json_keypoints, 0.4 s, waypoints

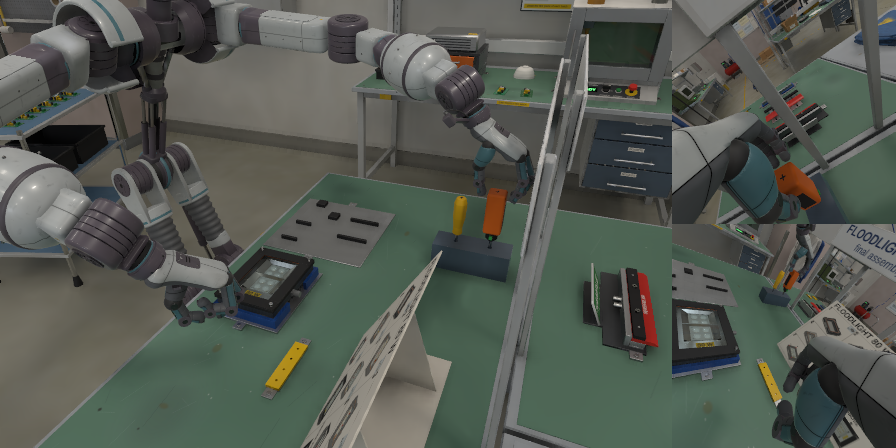R 673 -554 966, 1 1 -100, 69 72 1, 5, tips 24 40 134, 26 76 135, 9 54 92. L 1024 51 1028, 0 0 -100, -99 -11 0, 52, tips 22 -22 153, 33 -94 155, 9 -94 155. Base. Camera 1210 -995 1550, -44 73 -51, 87 50 -3
{"right": {"points": [672.4, -554.6, 1085.9, 664.6, -562.8, 965.8, 681.8, -545.0, 966.0], "thumb": [24.4, 40.0, 133.6], "index": [26.4, 76.3, 135.3], "middle": [8.8, 54.0, 92.3]}, "left": {"points": [1024.3, 50.9, 1148.4, 988.5, 47.3, 1028.4, 1060.3, 55.3, 1028.5], "thumb": [21.7, -21.5, 153.2], "index": [33.4, -94.3, 155.0], "middle": [9.0, -94.2, 154.7]}, "base": [0.0, 0.0, 0.000]}

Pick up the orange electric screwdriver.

{"right": {"points": [672.6, -554.9, 1086.8, 664.9, -563.1, 966.7, 682.1, -545.2, 966.9], "middle": [8.8, 54.0, 92.5]}, "left": {"points": [1024.1, 51.4, 1084.4, 988.1, 47.3, 964.3, 1060.9, 55.8, 964.6], "thumb": [21.6, -21.3, 153.7], "index": [33.4, -94.5, 155.0], "middle": [8.9, -94.3, 154.7]}, "base": [-0.1, 0.0, 0.000]}
